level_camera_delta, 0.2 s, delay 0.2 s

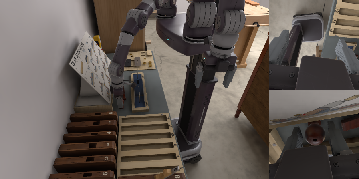R -114 677 746, 0 100 1, -4 -1 100, 52. L 268 393 520, 0 100 1, -100 0 3, 94. Base. Camera 716, -3 62 79, 100 5 0

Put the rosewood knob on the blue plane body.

R500504500500500500500 L500500500 B500500500
